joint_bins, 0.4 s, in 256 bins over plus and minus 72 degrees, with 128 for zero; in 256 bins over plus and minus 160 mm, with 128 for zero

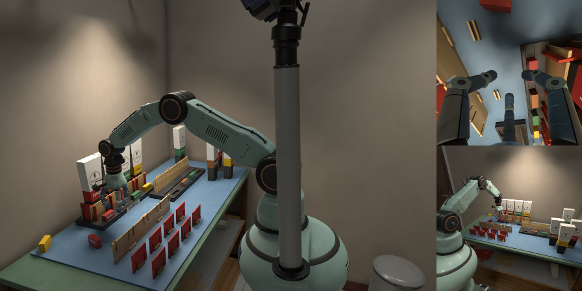R joints 5 53 68 1 53 36, 625 -51 108, 2 0 -100, 75 -66 1, 50, tips 0 -33 147, 29 17 147, -28 17 147. Torso joints 303. Base. Camera -99 828 693, 30 -91 -29, -95 -32 1

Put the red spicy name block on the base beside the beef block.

117 131 126 126 127 193 89 128 128 128 128 128 128 128 128 128 128 128 128 128
